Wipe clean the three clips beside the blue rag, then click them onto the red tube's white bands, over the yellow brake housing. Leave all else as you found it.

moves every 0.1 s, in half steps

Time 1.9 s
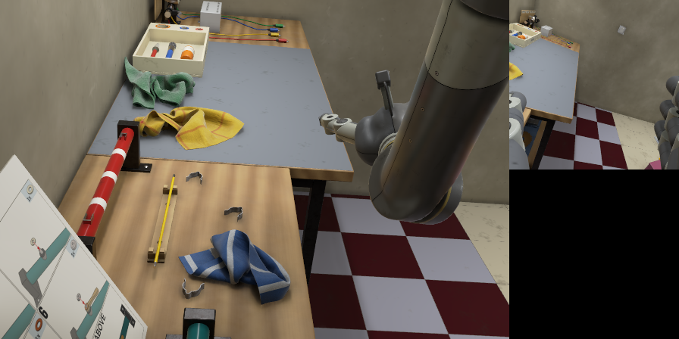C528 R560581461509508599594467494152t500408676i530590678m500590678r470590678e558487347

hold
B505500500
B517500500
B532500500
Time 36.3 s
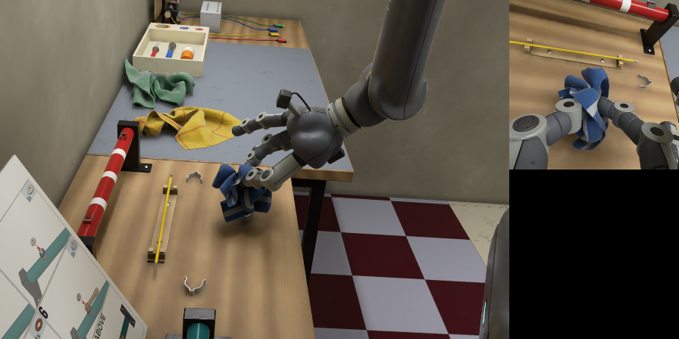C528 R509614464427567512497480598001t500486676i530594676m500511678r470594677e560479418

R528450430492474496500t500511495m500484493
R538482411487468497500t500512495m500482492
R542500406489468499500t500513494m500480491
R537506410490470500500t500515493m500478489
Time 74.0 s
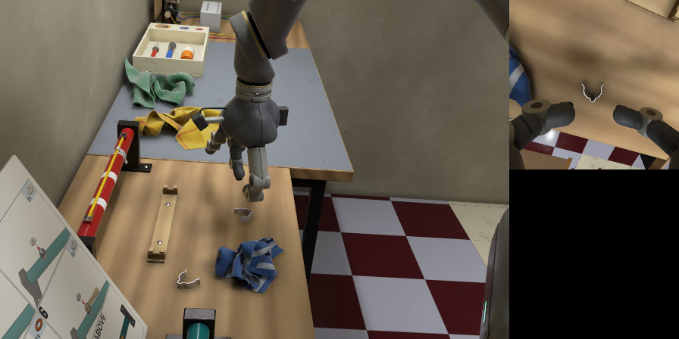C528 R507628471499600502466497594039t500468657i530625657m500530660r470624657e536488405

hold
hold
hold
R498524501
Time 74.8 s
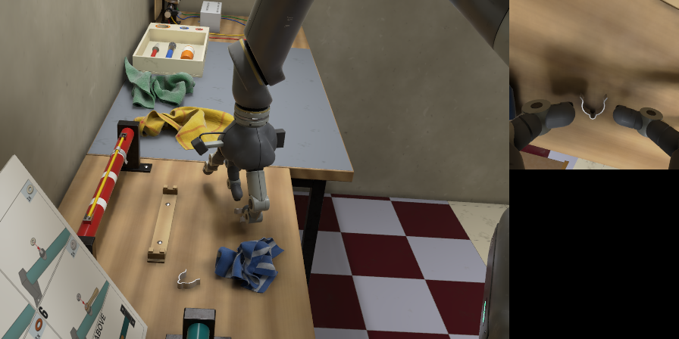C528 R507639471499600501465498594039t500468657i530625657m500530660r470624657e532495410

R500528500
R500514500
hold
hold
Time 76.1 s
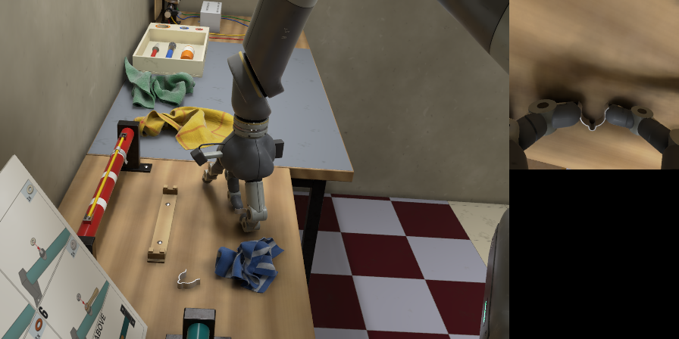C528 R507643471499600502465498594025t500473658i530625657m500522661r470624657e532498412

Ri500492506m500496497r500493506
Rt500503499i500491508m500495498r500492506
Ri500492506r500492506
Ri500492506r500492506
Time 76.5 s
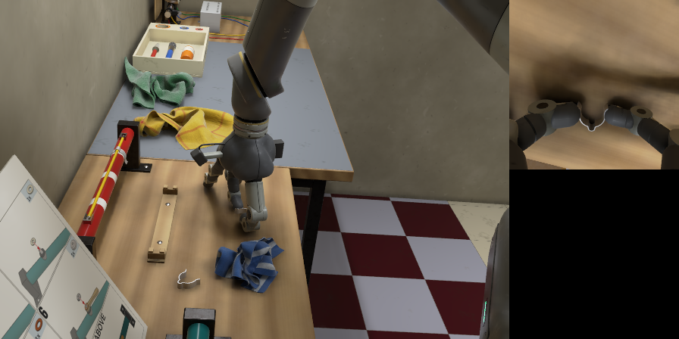C528 R507643471499600502465498594024t500473658i530616664m500521660r470616664e532498412

Ri500492506r500492505
Ri500492505r500492505
R502502499499500498500r500492505
R502492499r500492505
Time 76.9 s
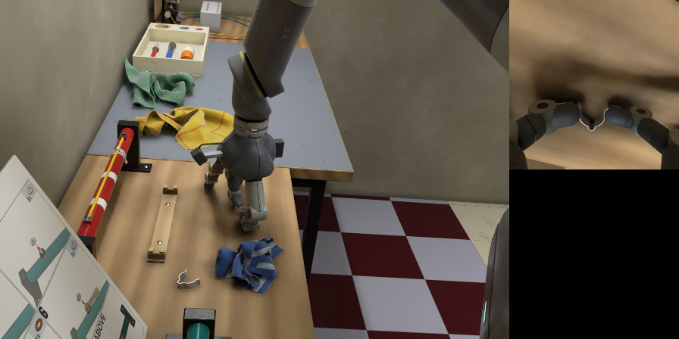C528 R507643471499600503465496594024t500473658i530611668m500521660r470610668e532497411

R500478497i500492505r500492505
R499458498497506500500i500492505r500492505e501482479
R494444499497512500500e501476470
R481448495497530500500e493484467
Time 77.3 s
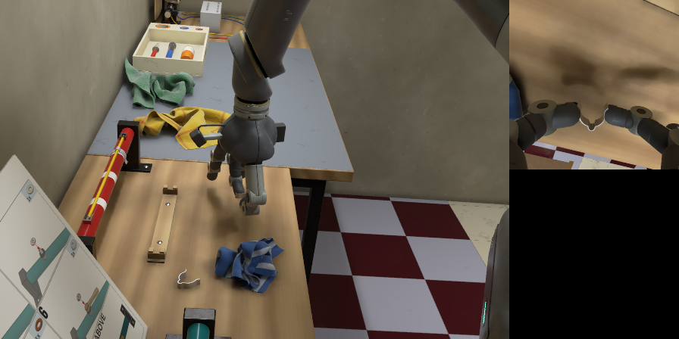C528 R506633471499600502472498596024t500473658i530602673m500521660r470601673e532493407

R465456495499548498500e482494463
R448464491499556498500e471506459
R436466488500560500500e464514457
R426466486500562500500e461520457
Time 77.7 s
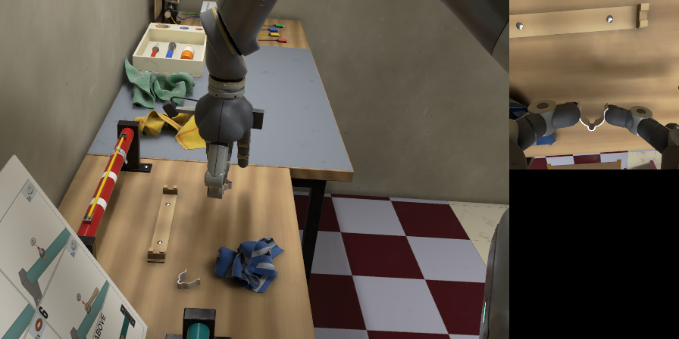C528 R494625469500600502516498599024t500473658i530602673m500521660r470601674e527494398

R422468487498560501500e463526458
R425474487498560501500e465530464
R430476488498562501500
R432476486500562500500
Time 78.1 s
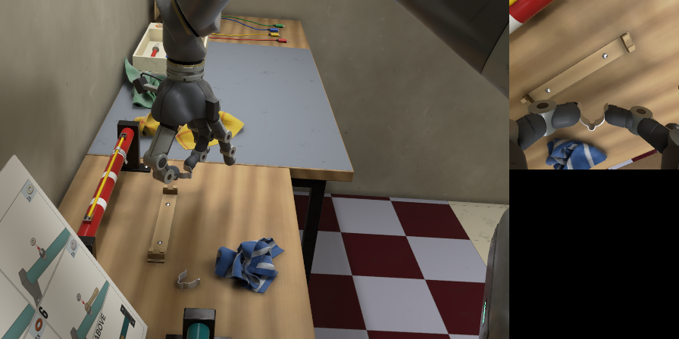C528 R478619466500600501559500581024t500473658i530602673m500521660r470601674e519500390

R430478488500562500500
R422476487500560500500
R419476487498558501500
R420478485500560503500
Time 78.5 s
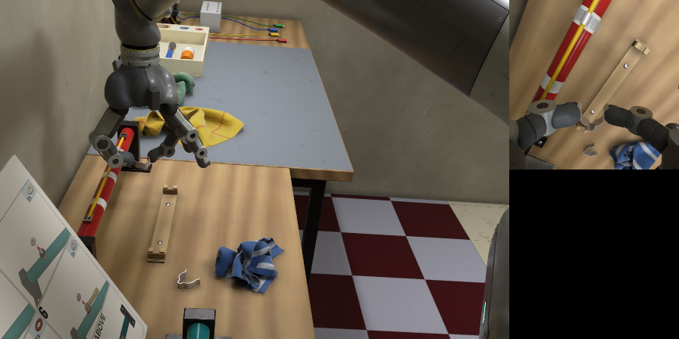C528 R460613463500600500589500545024t500473658i530602673m500521660r470601674e513509386

R430484488501562502500
R445494491500558500500
R462504495498552501500
R482516500498532501500
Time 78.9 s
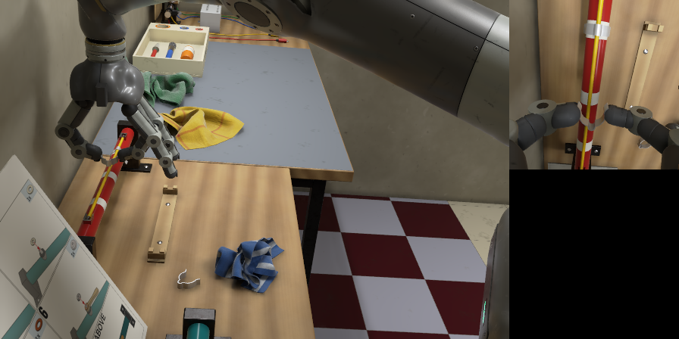C528 R449613461500600500600500506024t500473658i530602673m500521660r470601674e508518385

R496524501501514502500
R502526499
R502522499
R500518500
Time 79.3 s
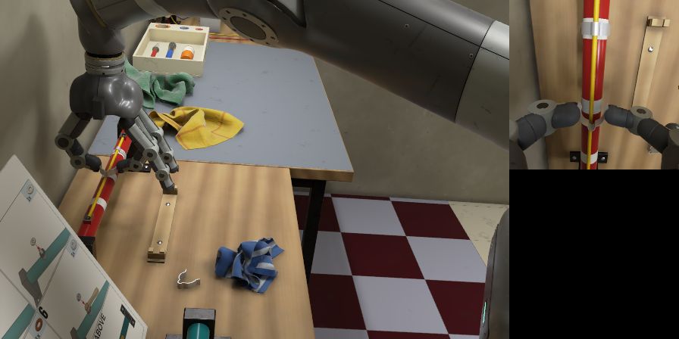C528 R449618460500600500600500502024t500473658i530602673m500521660r470601674e507521385

R501518502
R500520500i500500499m500497500r500501499
R500522500t500502499i500503498m500498500r500505497
R501520502i500506496r500507496
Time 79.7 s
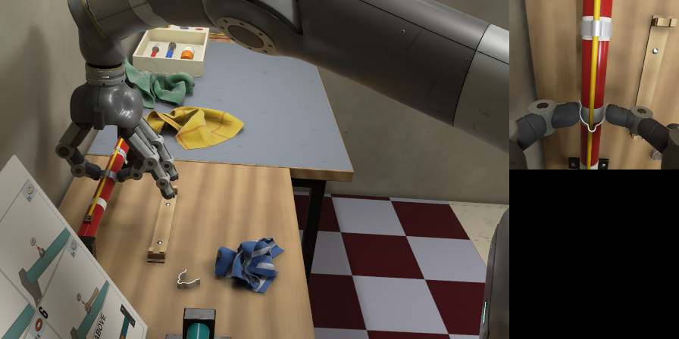C528 R449622460500600500600500503025t500473657i530603672m500521661r470603672e507523385

R501518502i500507496m500497499r500507496
R503516500
R503512500i500502499m500498499
Rt500501500i500499501m500499500r500499501
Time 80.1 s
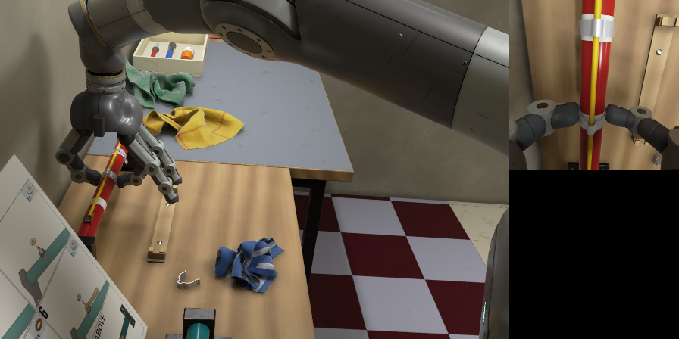C528 R449625460500600501600500503025t500473657i530609669m500521660r470609669e506525385

Rt500499500i500497502m500501500r500498501
R501504502t500498500m500503500
Rt500496500m500504500
Ri500499500
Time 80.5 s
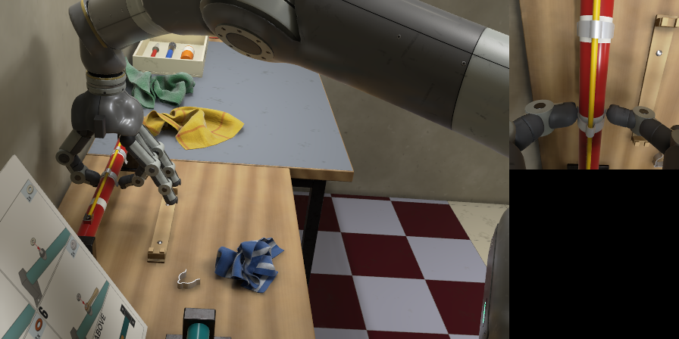C528 R449625461500600501600500502031t500470657i530606671m500524661r470606670e506525386

hold
Rt500501500i500506496m500503500r500506496
Ri500512492r500512492
Ri500513491m500501499r500512491
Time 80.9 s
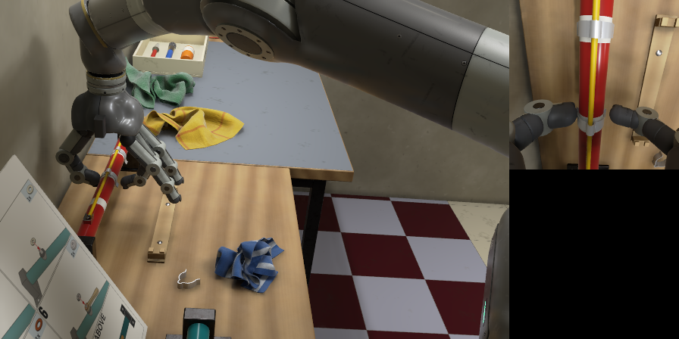C528 R449625461500600501600500502034t500470657i530613666m500527661r470614665e506525386

R500498500i500511492r500511492
Ri500508494r500508494
Ri500505496
hold
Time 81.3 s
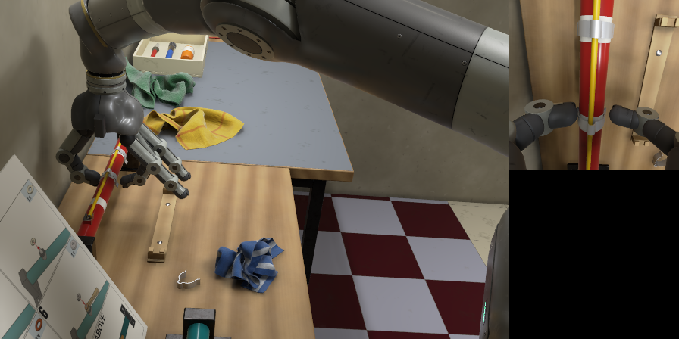C528 R449625461500600501600500503033t500471657i530623659m500526660r470624657e506525386

R499502496
R499502493t500504500i500502498m500496500r500500499
R501502494t500505500m500495500
Ri500501499
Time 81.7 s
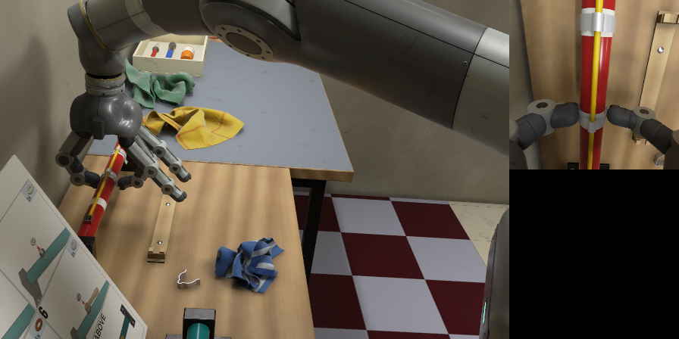C528 R449625459500600501600500503027t500473658i530624657m500523660r470620661e506525385

Rt500499500m500495500
Rt500499500m500499500
Rt500505498i500497503m500491496r500503497
Rt500511495i500494505m500484491r500500499
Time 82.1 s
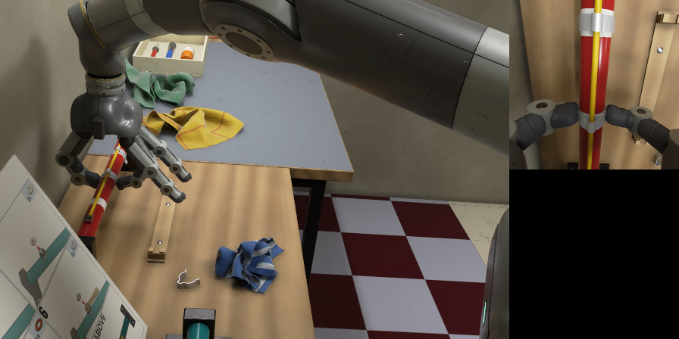C528 R449625460500600501600500503024t500473657i530623658m500520659r470618663e506525385

Rt500515492i500493506m500478487r500496503
Rt500514493i500492506r500495504
R500496500t500516493i500492506m500478488r500496503
R500492500i500492506r500497502
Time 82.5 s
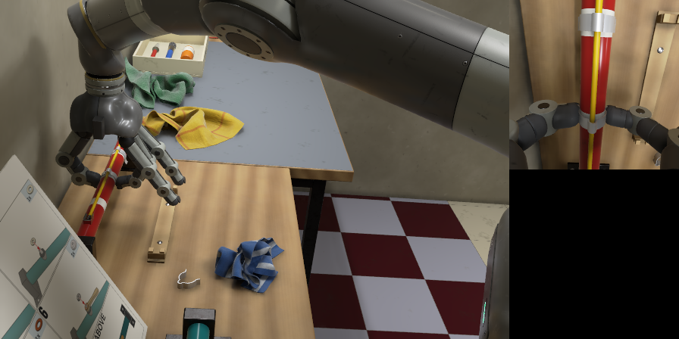C528 R449625460500600501600500503022t500475657i530614665m500520659r470610669e506525385

R500496500i500492505
R501504502i500492505r500499500
R501512502i500492505r500501499
R501514502i500492505
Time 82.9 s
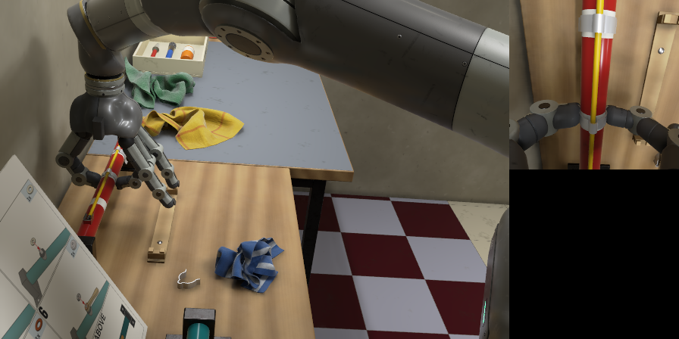C528 R449626460500600501600500503021t500475657i530604672m500520659r470604673e506525385

R502516499t500514494i500492504
R502522499
R503526500i500495502r500504497
R503528500
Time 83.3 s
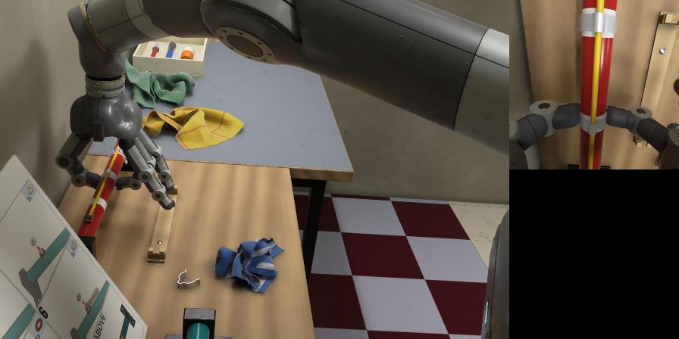C528 R449626460499600501600501503022t500475656i530597675m500520658r470603674e506525385

R503528500
hold
R503518500
R503510500
R503502500
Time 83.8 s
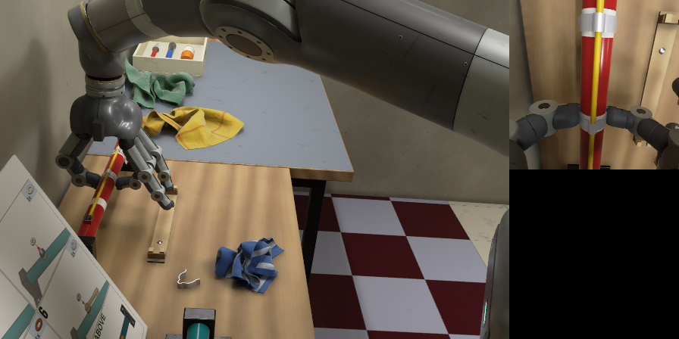C528 R449626460500600501600500503022t500475656i530596676m500520658r470602674e506525385

R503496500
R501494502
R501492502
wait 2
Rt500512494m500483491r500505497
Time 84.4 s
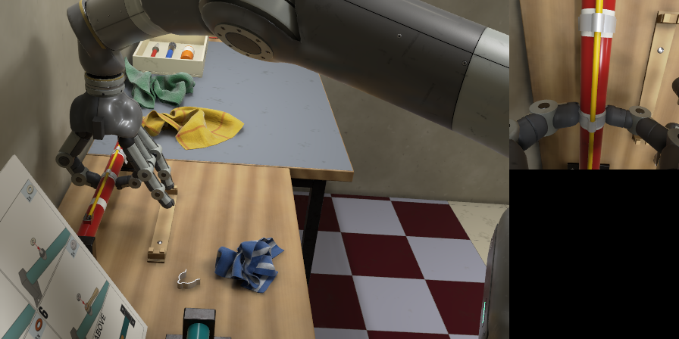C528 R449625460500600500600500503022t500475658i530596676m500519659r470602674e506525385

Rt500504498m500494497r500502499
Rt500499500m500501500r500501500
Rt500498500m500502500r500499500
Rt500497499m500502499
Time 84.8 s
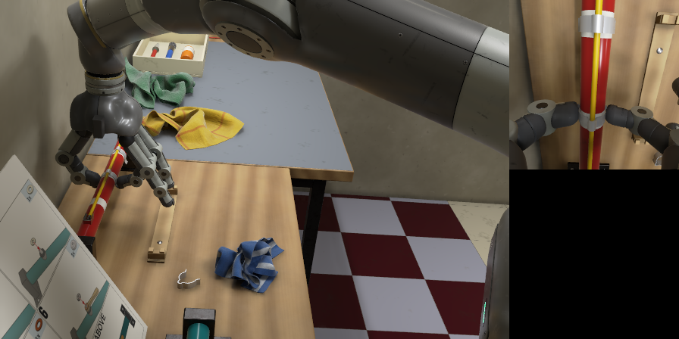C528 R449625460500600501600500503026t500472658i530596676m500522660r470601674e506525385

Rt500496500m500503500r500498502
Rt500495499i500514493m500506500r500510494
Rt500497500i500517491r500516489
Rt500499500i500516490r500518488
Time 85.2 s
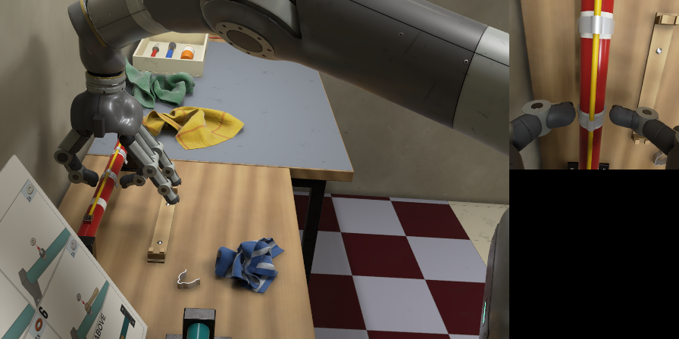C528 R449625460500600501600500502036t500468658i530609669m500527660r470612667e506524385

Rt500501500i500514490r500514489
R499496498t500499500i500513490m500503500r500509492
R500478500t500499500r500506495
R502458499500498500500i500505496
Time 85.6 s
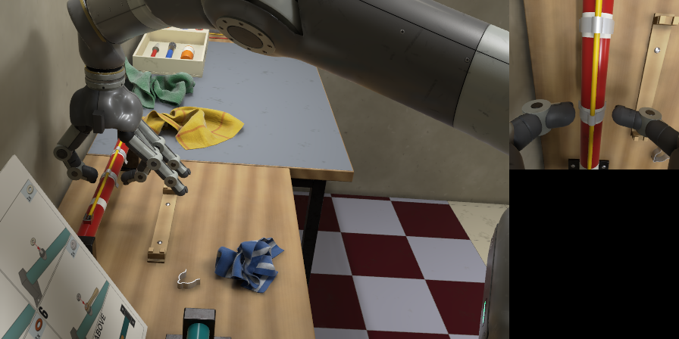C528 R449621460500600501600500503039t500468658i530623658m500530660r470624657e507523385

R508450494498486501500e507470489
R513454487500472500500
R516466484500456500500i500501499
R519478479500444500500
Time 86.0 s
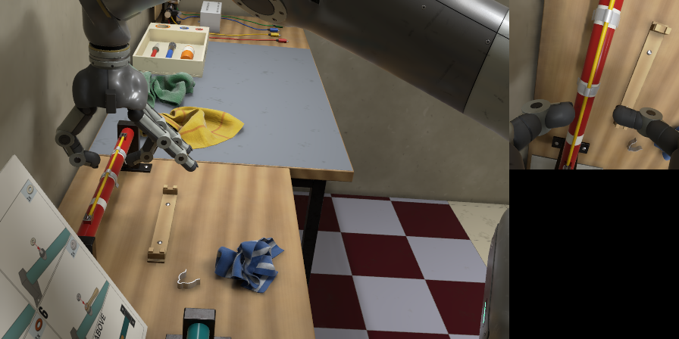C528 R452613457499600500596501528039t500468658i530623658m500530660r470625657e509515382

R526488476501436502500
R531492472503430500500i500502498
R533498468503428500500
R534502466503428500500
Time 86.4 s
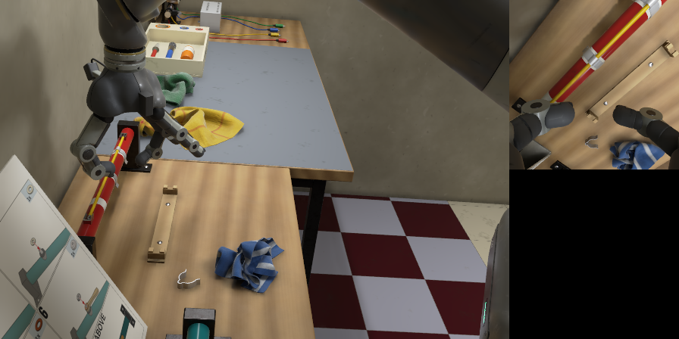C528 R459612450497600502568501573040t500467658i530623659m500530660r470625657e514503378

R538508464503430500500
R541510461503428500500
R539512462502428499500i500503497
R540514464503430497500
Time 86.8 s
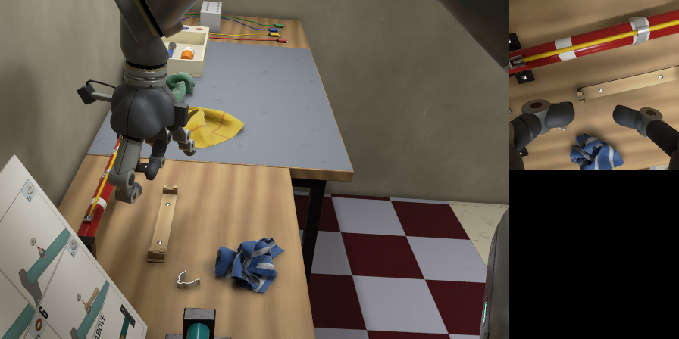C528 R467614442496600502519499598040t500467658i530623659m500530660r470625657e521492377

R544518459504432499500
R547520453503432500500
R550522454504432499500
R548524455504432499500
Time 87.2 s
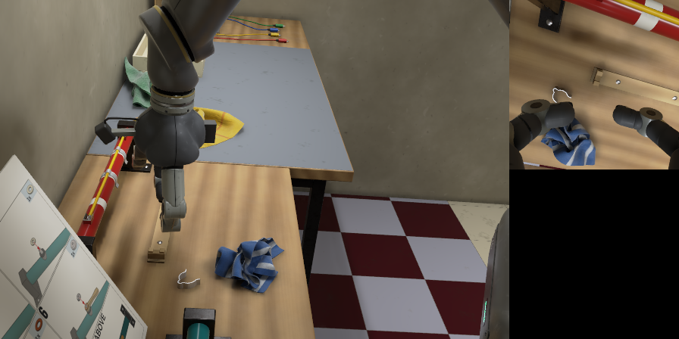C528 R478619432495600504467495594040t500467658i530622659m500530660r470625657e529483377

R544524456504430499500
R541522461504430499500
R534522469504434499500
R525524477503440497500
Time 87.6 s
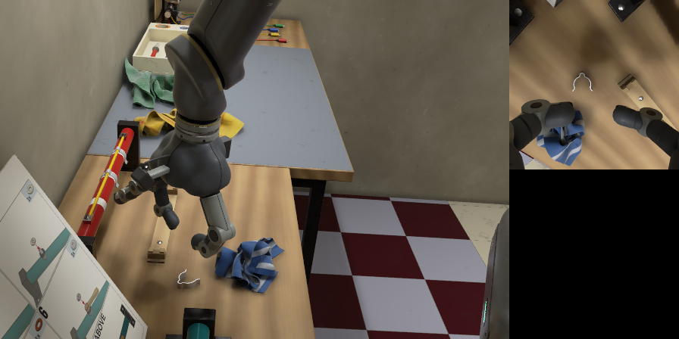C528 R486624424493600504424492565040t500467658i530622659m500530660r470625657e536478380

R514524486503456497500
R508520494502474499500
R503512497500488500500
hold
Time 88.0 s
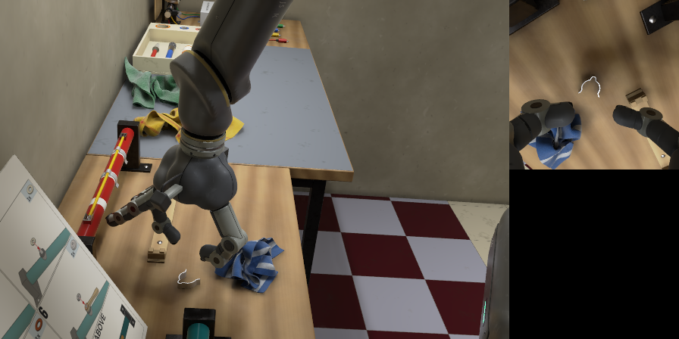C528 R487628423493600504413492549040t500467658i530622659m500530660r470625657e536478383

hold
hold
R501524502499500498500
R500548500497500497500
R500560500497500497500
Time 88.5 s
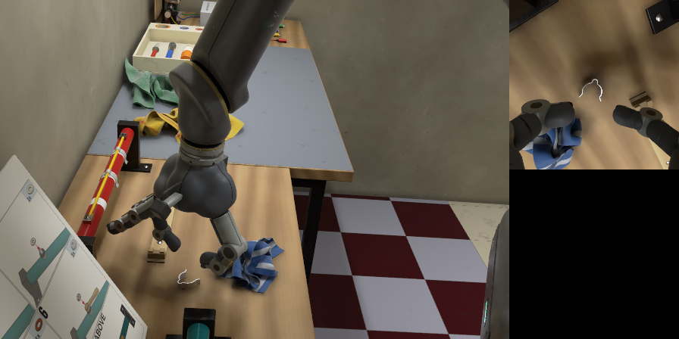C528 R487633423494600503413493550040t500467658i530622659m500530660r470625657e533482385

R499556498499500498500
R500542500
R500528500500500500500
R500514500
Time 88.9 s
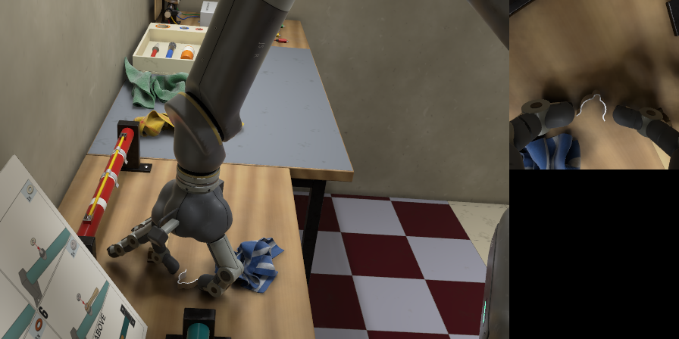C528 R487643423495600502413495550040t500467658i530622659m500530660r470625657e528488389

hold
Rt500504501i500502498m500496501
Rt500505500m500495500
Rt500505501m500495500
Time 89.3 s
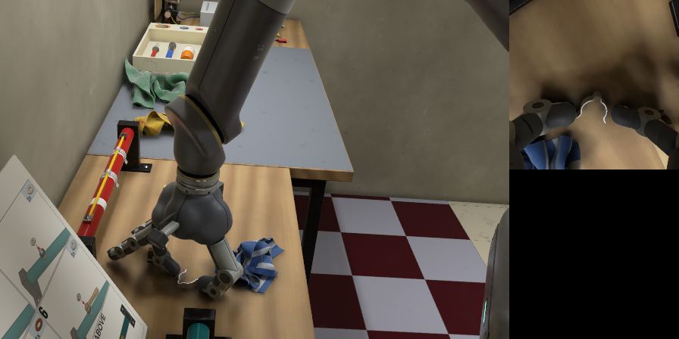C528 R487643423495600502413495550034t500470657i530622660m500527660r470625657e528488389

Rm500495500
Rt500503501m500495500
Rm500495500
R500502500t500503500m500495500
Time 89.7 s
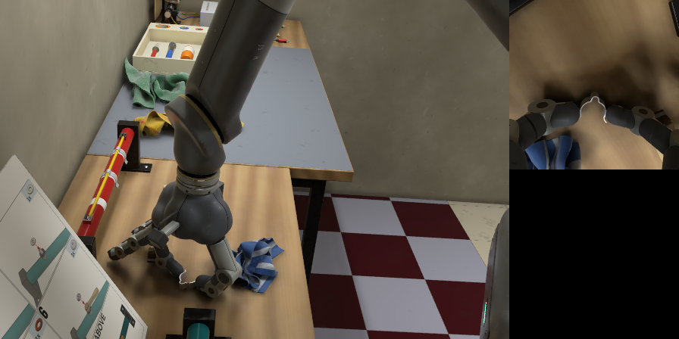C528 R487643423495600502413495550026t500473658i530621660m500522660r470625657e528488389

Rt500499499m500498499
Rt500501499i500500499m500496498r500497503
Ri500496503m500496497r500493506
Rt500503499i500494505m500495498r500492507
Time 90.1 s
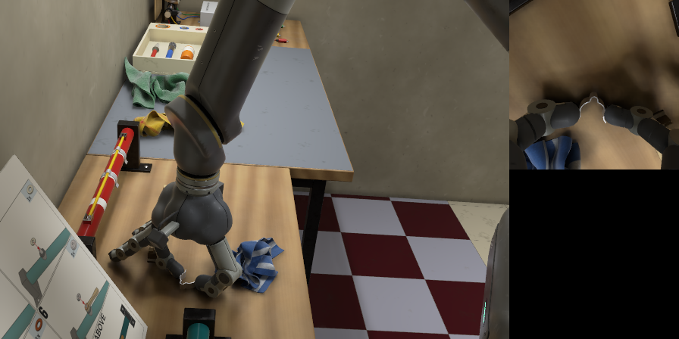C528 R487643423495600502413495550025t500473657i530617663m500521660r470622660e528488389

Ri500496503r500492506
Ri500498502r500493506
Ri500498501r500494504
Ri500498501r500493505
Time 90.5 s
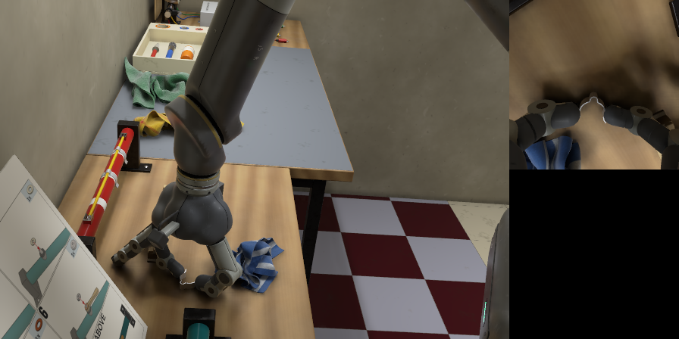C528 R487643423495600502413495550024t500473657i530612667m500521660r470613667e528488389

R500498500
R500488500t500503499r500495503e500494487
R500476500499502498500e505488481
R499460498499506498500e515478477
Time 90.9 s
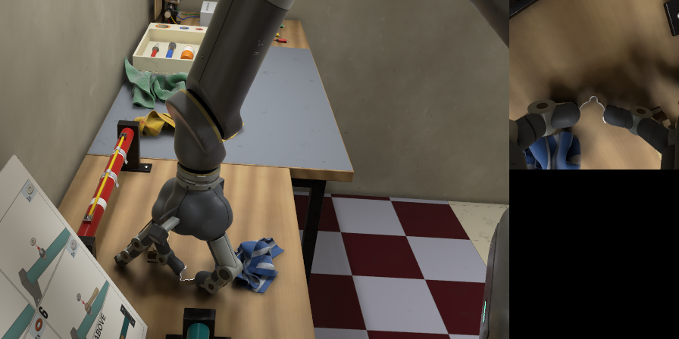C528 R487640423495600502414495550024t500473657i530606671m500520660r470606671e528487387

R497448503500514500500t500504499r500497501e521472475
R493454504499532498500
R487466506497552500500i500505497r500496502
R475472508497564500500m500495498r500496502
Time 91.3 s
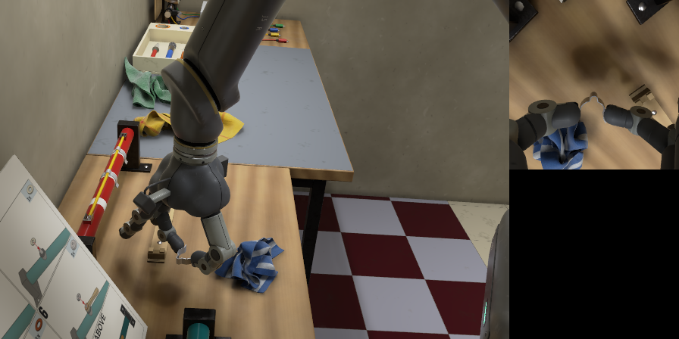C528 R486631423496600502428495570024t500474658i530606671m500521660r470603672e531482381

R469472513497572500500
R465472514497576500500
R462472516497576500500
R457472517497574500500
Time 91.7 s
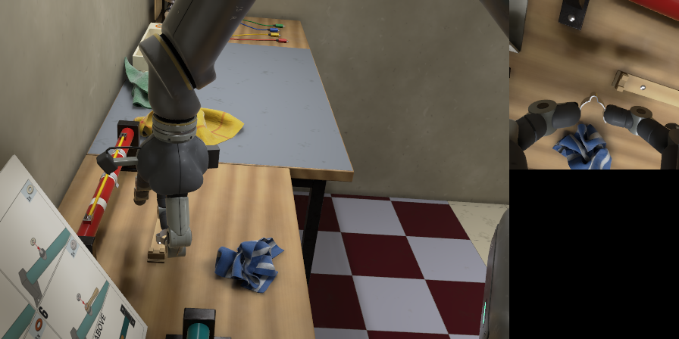C528 R478624426497600502477498597024t500474658i530610669m500521660r470600674e526485373

R453472518497574500500
R448472519498574501500
R447472521498574501500
R445474522497574500500
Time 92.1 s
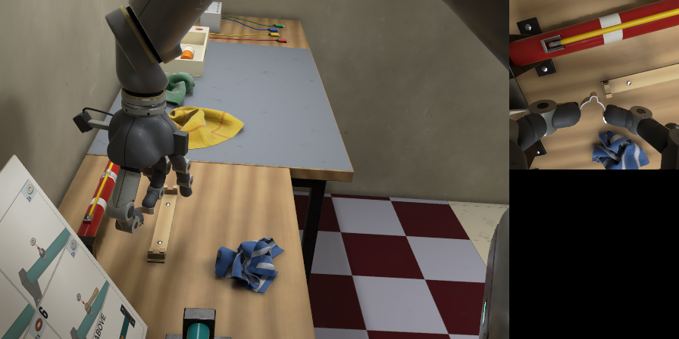C528 R467618431498600501534500594024t500474658i530610669m500521660r470600674e520492368

R445476522497574500500
R450480521500574500500
R456480519500576500500
R462484516500576500500
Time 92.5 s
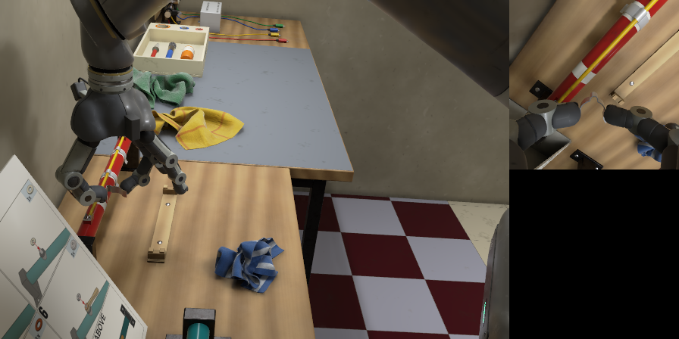C528 R456613435499600501580500560024t500474658i530610669m500521660r470600674e514502366

R467492514498574501500
R475500510498570501500
R482504507500562500500
R491514502500540500500
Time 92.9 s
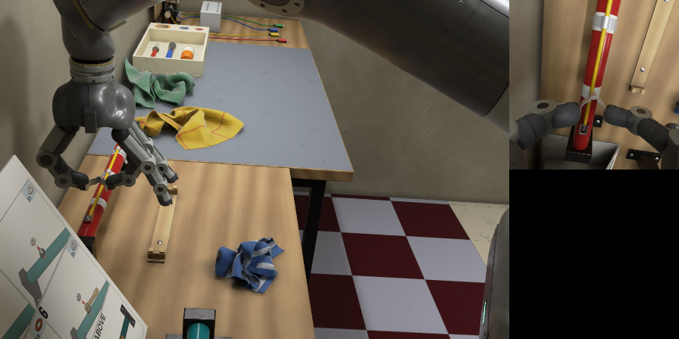C528 R450612437500600500599500511024t500474658i530610669m500521660r470600674e509510365

R498524501500518500500
R501526502500506500500
R500522500
R500520500e493516498
